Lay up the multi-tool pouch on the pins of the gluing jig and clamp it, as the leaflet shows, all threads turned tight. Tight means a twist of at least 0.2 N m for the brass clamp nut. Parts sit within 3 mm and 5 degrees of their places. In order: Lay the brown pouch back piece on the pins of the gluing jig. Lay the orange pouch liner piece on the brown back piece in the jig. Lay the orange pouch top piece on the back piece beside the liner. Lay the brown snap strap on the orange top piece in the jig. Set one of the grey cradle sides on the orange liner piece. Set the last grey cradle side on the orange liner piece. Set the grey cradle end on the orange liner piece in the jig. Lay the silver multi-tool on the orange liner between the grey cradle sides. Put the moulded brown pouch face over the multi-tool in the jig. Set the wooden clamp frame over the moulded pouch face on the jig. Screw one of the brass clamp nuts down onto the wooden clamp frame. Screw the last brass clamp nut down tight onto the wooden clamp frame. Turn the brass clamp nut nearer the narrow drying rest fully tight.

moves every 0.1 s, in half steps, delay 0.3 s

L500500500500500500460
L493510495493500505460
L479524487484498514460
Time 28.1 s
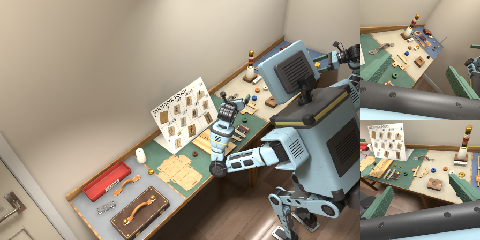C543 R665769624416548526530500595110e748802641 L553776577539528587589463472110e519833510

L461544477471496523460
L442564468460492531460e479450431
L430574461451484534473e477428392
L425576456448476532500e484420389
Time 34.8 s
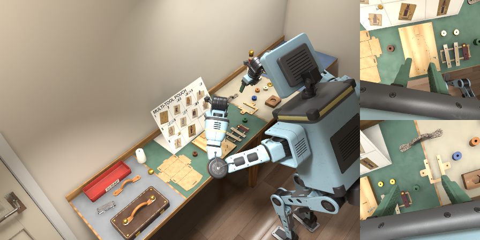C543 R571798626478594527577500564082e649768647 L517798555488593534594500534033e514794477

R500476500e502472496 L500474500e506468497
R500484500e502478496 L500484502498500500500e505472495
R500498502e500496498 L498498500e502490498
R500504502498500498500
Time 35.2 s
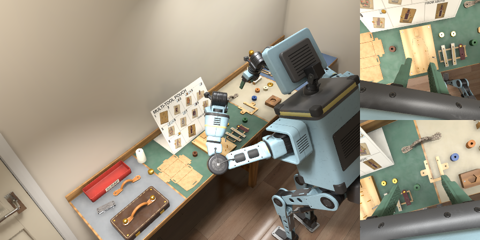C543 R571791626478594527577500564082e649762646 L517791556488593534594500534033e515787477

hold
hold
hold
hold
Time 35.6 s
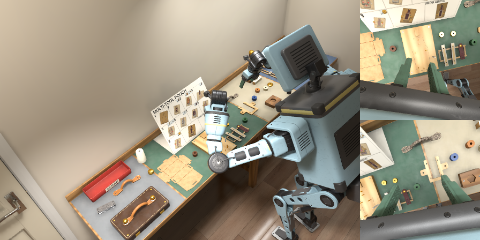C543 R571791626479594526577500564082e649762646 L517791556488594533594500534033e516786477

B500498500
B501495500
B502493501
B503490501
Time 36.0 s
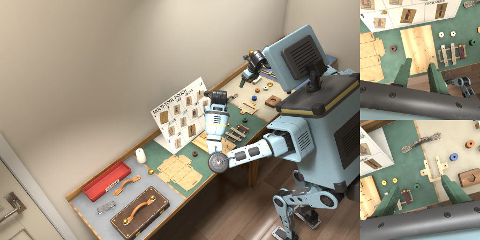C543 R571791626479594526577500564082e649761646 L517791556488593533594500534033e515786477

B503487501
B504485501
B505483502
B505480502
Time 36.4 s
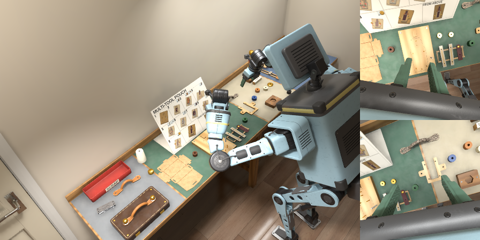C543 R573791629479594526577500564082e651761649 L519791558488593533594500534033e517786479

L500500502 B505478502
B506475502
B507473502
B507472502
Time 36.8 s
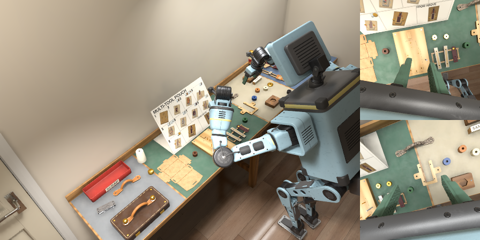C543 R577791635479594526577500564082e655761655 L523791564488593533594500535033e522786485

B508470502
B508468503
B509467503
B509465503
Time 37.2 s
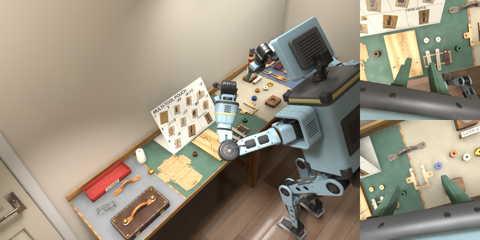C543 R584791645478594526576500565082e661761664 L531791573487593533594500535033e529786494

B509464503
B509463503
B510462503
B510461503
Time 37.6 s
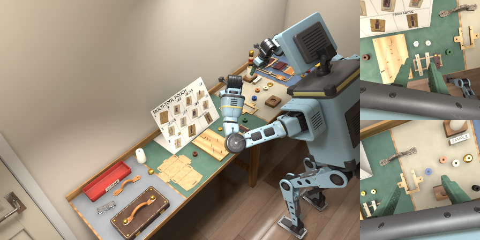C543 R592791656478594526576500565082e668761677 L539791585487593533593500536033e538786505

B510461504
B510461504
B510460503
B510460503
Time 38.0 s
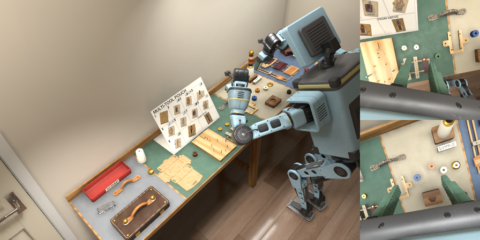C543 R602791672478594525575500566082e679761694 L550791599487593533593500537033e551786521

B510461503
B510461503
B510461503
B510462504
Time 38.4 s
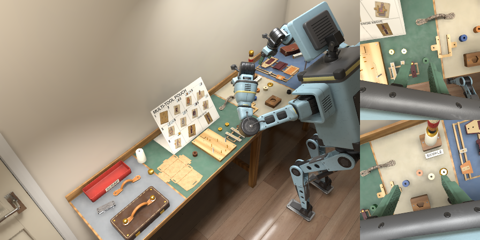C543 R611791686477594525574500567082e688761709 L560791613486593533592500538033e562786534

B510463504
B509464503
B509466503
B508467503
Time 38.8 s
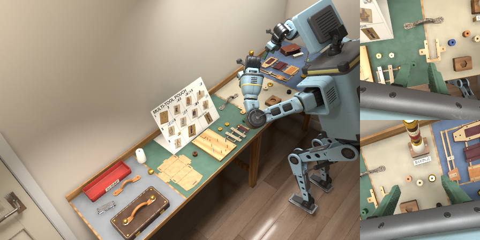C543 R619791697477594525574500568082e695761720 L568791624486593533592500539033e570786544

B508468502
B508470502
B507472502
B507474503
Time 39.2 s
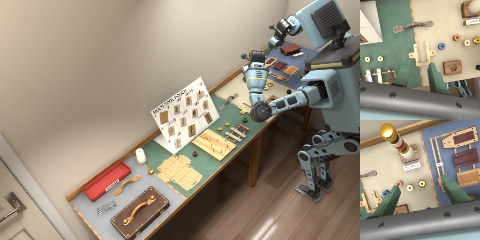C543 R627791711477594525573500568082e704761736 L577791637486593533592500540033e581786559

B506476502
B505478502
B505480502
B505483502
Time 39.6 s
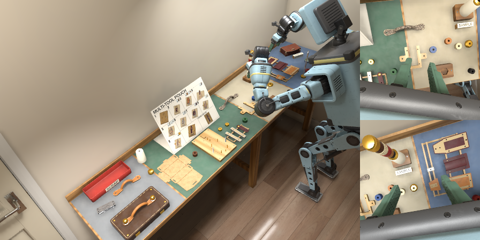C543 R632791719477594525573500569082e708761744 L583791645485593532591500541033e586786566

B504486501
B503488501
B502490501
B502493500
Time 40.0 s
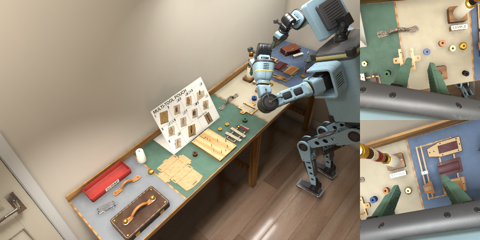C543 R637791727477594524572500569082e713761752 L588791652485594532591500541033e592786574

B501496500
hold
hold
hold
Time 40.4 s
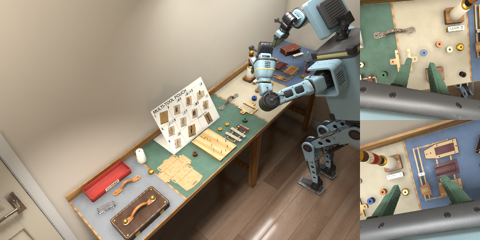C543 R639791729477594524572500569082e714761755 L590791655485593532591500541033e594786576

hold
hold
R504514517500494498500e515496510
R508528535498486498500e531498522
R511544554497466496500e542516532
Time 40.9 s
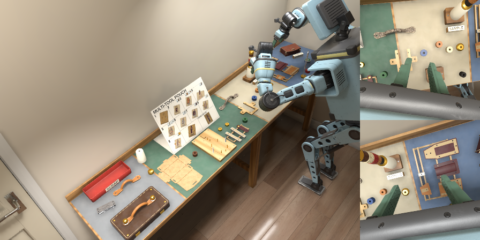C543 R638791729477594524572500569082e715761755 L590791655485593532591500541033e594786576

R514554564495448491500
R514558568495436491500
R514560566495432493500
R514556564494430497500
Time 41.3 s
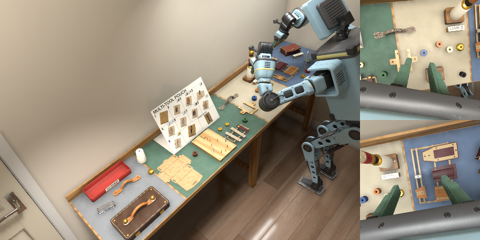C543 R640798738476595519558499581082e723765761 L590791655485593532591500541033e594786576

R514554566496430499500
R514554566498430504500
R514556566497432506500
R514558566497432508500
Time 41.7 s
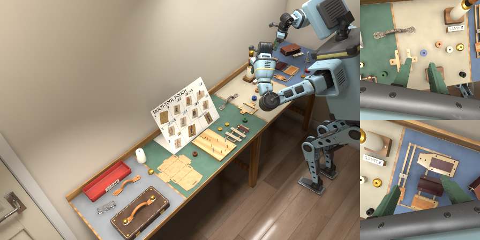C543 R643809751474597504517501598082e731772766 L590791655485593532591500541033e594786576

R512558562497432510500
R513564558498434512500
R512568552498440514500
R508560535499460510500
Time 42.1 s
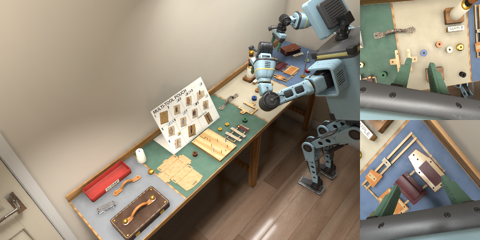C543 R646823767473595485460504592082e737783768 L590791655485593532591500541033e594786576

R504546517501480506500
R499526504502492502500
R500508502
hold
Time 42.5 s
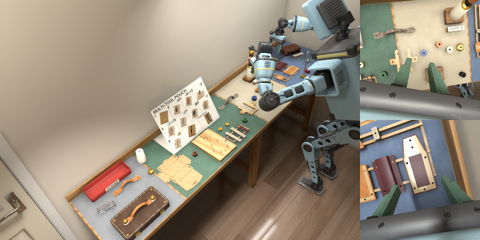C543 R648836776473592473431501573082e737788767 L590791655485593532591500541033e594786576

hold
R495510491
R490522485
R490536485498498500500
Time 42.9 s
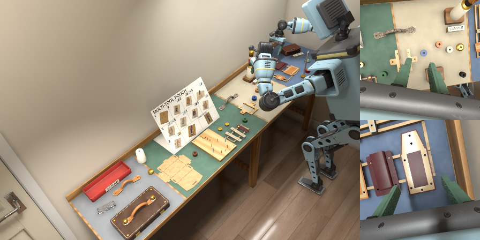C543 R648839776473592472429500570082e736790766 L590791655485593532591500541033e594786576

R493546491
R497544496498498500500
R500534498
R500520500
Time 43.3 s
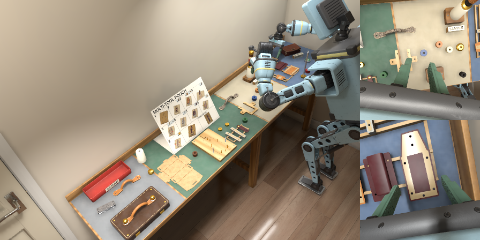C543 R646846774473592471428501570082e734793765 L590791655485593532591500541033e594786576

R500514500
R500508500
hold
hold
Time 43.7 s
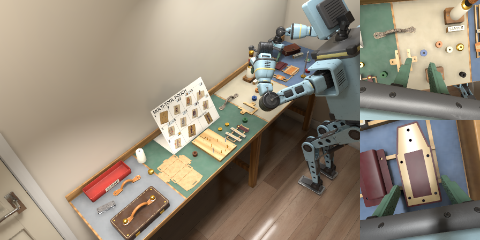C543 R646851773473592471428501569082e734795764 L590791655485593532591500541033e594786576

R500500500500500500484
hold
hold
hold
R500496500
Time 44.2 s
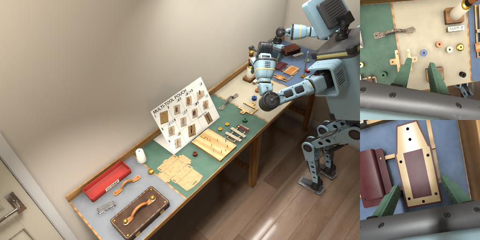C543 R646852773474592471428501569072e734796764 L590791655485593532591500541033e594786576

R500482500500500500493
R500462498
R499438490
R499420480
R499420458
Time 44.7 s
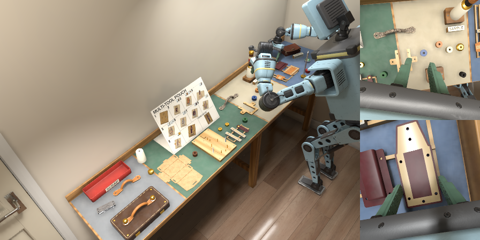C543 R646850773474592471428501569072e734795764 L590791655485593532591500541033e594786576

R498430435498500500500
R498446419
R497458409
R496468405e500486502
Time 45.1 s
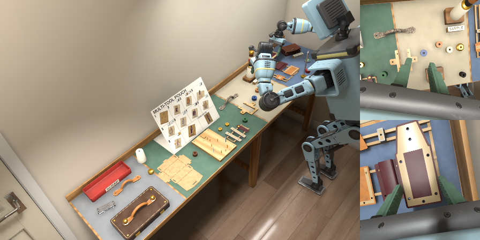C543 R646833767473592471428501569072e737788767 L590791655485593532591500541033e594786576

R496470405
R498472403
R496472403
R496472407
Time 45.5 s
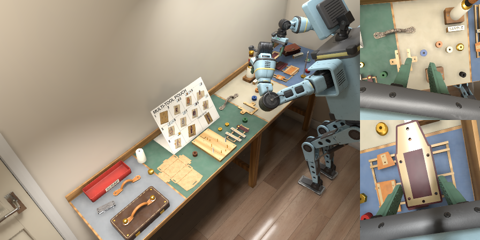C543 R645824747473592471428501569072e736785767 L590791655485593532591500541033e594786577

R497474415
R498480435
R499486458
R501492480
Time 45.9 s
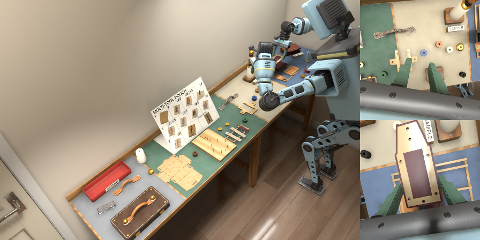C543 R645818727473592471428501569072e731783766 L590791655485593532591500541033e594786577

R501498494
hold
hold
Re502488502
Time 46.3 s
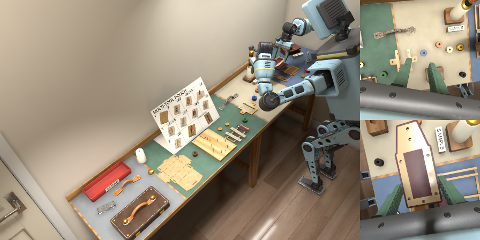C543 R645815719473592471428501569072e729782765 L590791655485593532591500541033e594786577

Re505470505
Re507460505
R500498502e506458503
Re506468503
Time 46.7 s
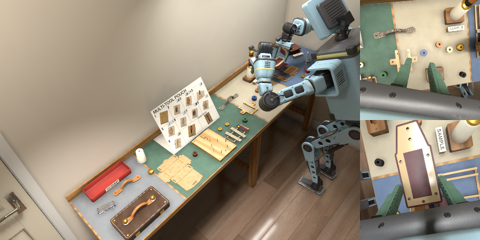C543 R645816718473592471428501569072e730779765 L590791655485593532591500541033e594786577

hold
hold
hold
hold
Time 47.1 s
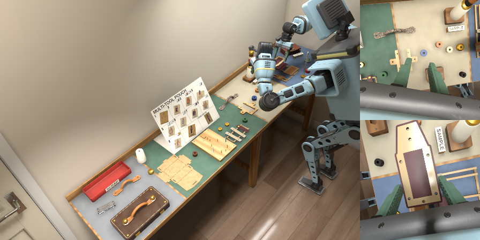C543 R645816719474592471428501569072e730773766 L590791655485594532591500541033e594786577

hold
B500501500
B500503501
B499505502
B499508503
B498511504
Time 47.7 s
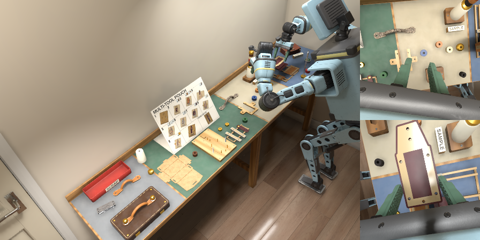C543 R644815718473592471428501569072e730772765 L589791654485593532591500541033e594786576

B498513505
B498515506
B498517507
B498519508
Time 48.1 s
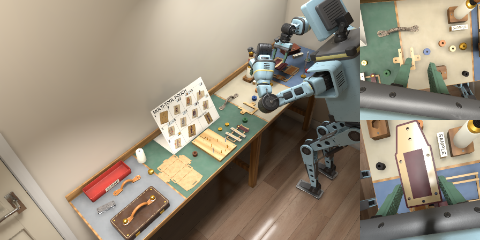C543 R641815714474592471427501568072e727773763 L587791650485594532591500542033e592786573

B497521509
B497523510
B496525510
B496528511
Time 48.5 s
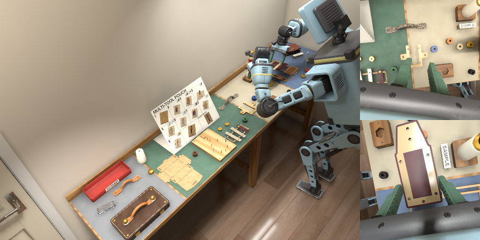C543 R634815705475592470425501566072e718773755 L581791639484594532590500545033e588786561

B496529512
B496531512
B496532513
B495533513
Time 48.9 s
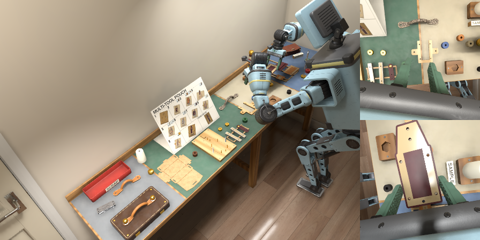C543 R624815692476592469423501564072e706773745 L573791625483593531588500548033e583786547

B495534514
B495536514
B495537515
B494538515
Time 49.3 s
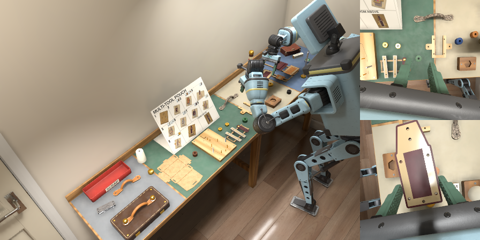C543 R613815676477592468421501561072e693773733 L565791607482593530586500551033e578786530

B494539516
B494539516
B495539516
B495540516
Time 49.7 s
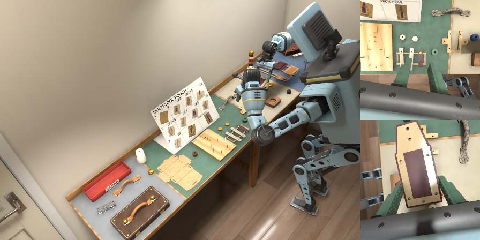C543 R601815658478592467418501557072e678773717 L556791586480593530584500555033e573786509

B494540516
B494540516
B494540516
B494539516
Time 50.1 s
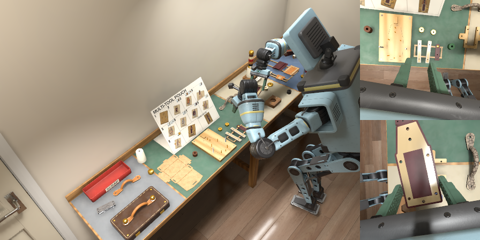C543 R589816637480592466415501553072e663772701 L548791564479594529581500559033e568786488

B495539516
B495539516
B495538515
B494537514
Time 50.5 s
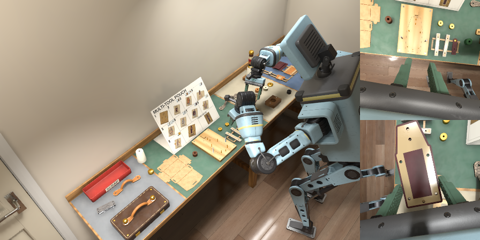C543 R578815616482592465413501549072e649772684 L541791541478593528578500563033e565786466

B495536514
B495534514
R500500500498500500500 B495533514
B495532513
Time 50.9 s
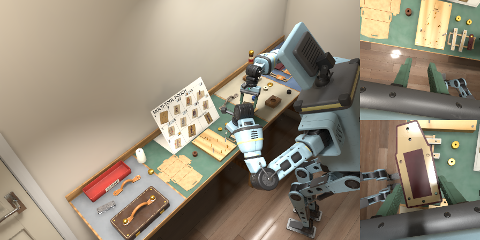C543 R570815599483592465411501545072e640772671 L536791522477593527575500566033e563786451

B496531512
B496529512
B496527511
R500500502 B497525510
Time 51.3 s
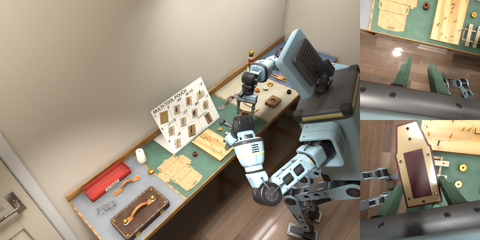C543 R562815579485592463409501541072e627773652 L531791500475593526572500569033e561786428

B497523509
B497521509
B497519508
B498517507
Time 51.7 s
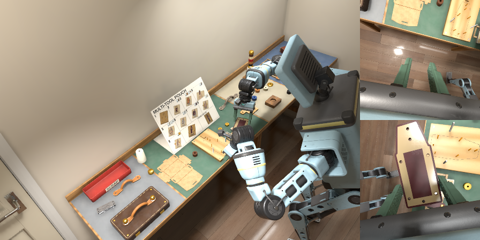C543 R557815565486592463408501538072e620773640 L528791485475593525570500572033e561786414

B498515506
B498513505
B499510504
B499508503
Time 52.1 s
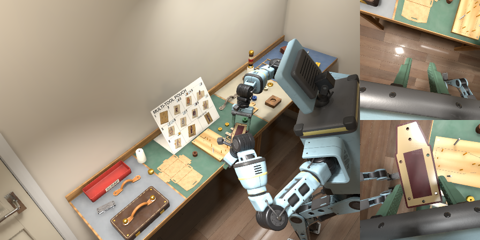C543 R553815555487592462407501536072e615773631 L527791475474593524568500573033e561786404

B499505502
B500503501
hold
hold
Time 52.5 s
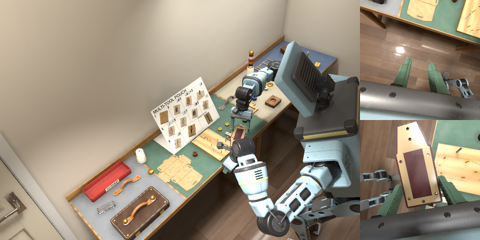C543 R552815550487592462406502535072e612773627 L526791470474593524568500574033e561786400

hold
hold
hold
hold
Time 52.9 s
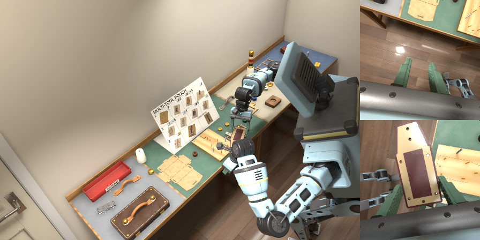C543 R552815550487592462406502535072e612773627 L526791470474593524567500574033e561786400

R486510500502516496500
R473518503505532491500
R469520502510548487500
R469518504512560487500
R471518504509564489500
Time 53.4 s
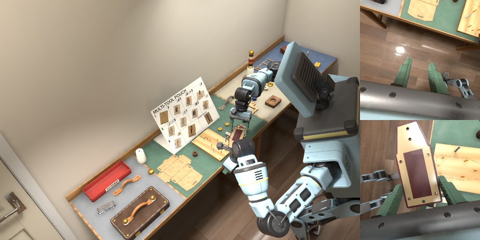C543 R549818550487593465411504546072e610773625 L526791470474593524567500574033e561786400

R471518504509564491500
R471516504509564493500
R471516506509566495500
R473518507508566499500
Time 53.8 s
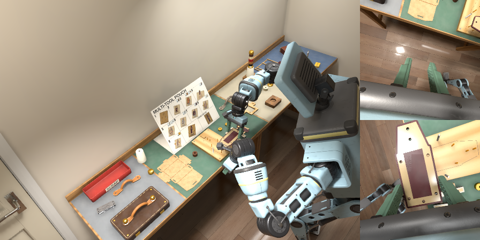C543 R543821551483596478437506577072e607770620 L526791470474593524567500574033e561786400

R473518505508566501500e480490465
R473516505508566503500e479490461
R471516504507566507500e481492461
R473518505505566509500
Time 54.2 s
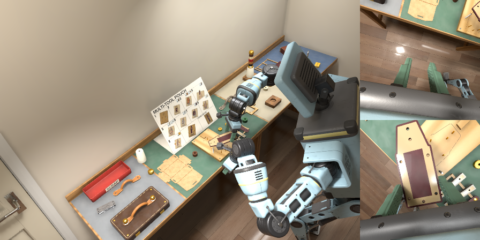C543 R536826552479598497488501599072e601768611 L526791470474593524567500574033e561786400

R473518505505566511500
R475520505504564513500
R475520503506562515500
R479524503504550515500
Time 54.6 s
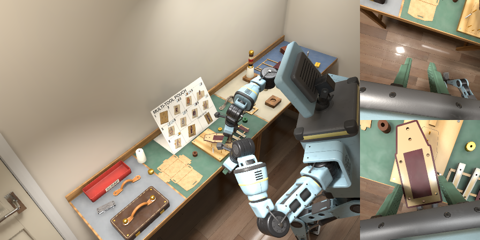C543 R530830553476596513537497593072e596767603 L526791470474593524567500574033e561786399

R484526502502536512500
R492518503501520508500
hold
hold
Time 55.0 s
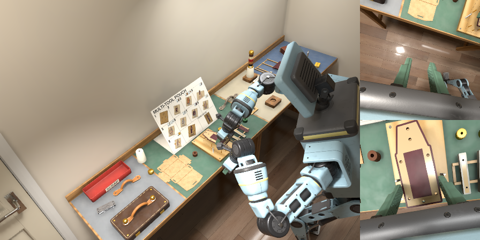C543 R526834553474594524567499574072e594769596 L526791469474593524567500574033e561786399

R502514498
R504528497502500500500
R507534495
R507530495
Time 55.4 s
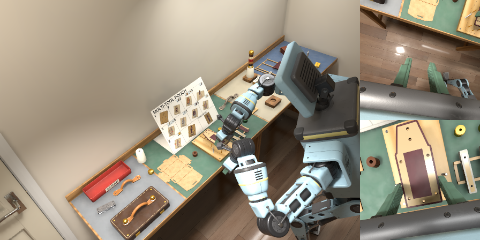C543 R526836553473593526571501570072e593771595 L526791470474593524568500574033e561786399

R502518498
hold
R500500500
hold
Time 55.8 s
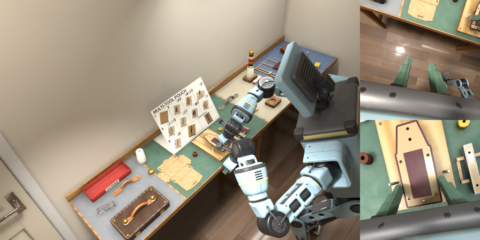C543 R527843552473593527572500570072e593775594 L526791470474593524567500574033e561786399

hold
R500504500
R500510500
R500512500
R500512500
R500512500
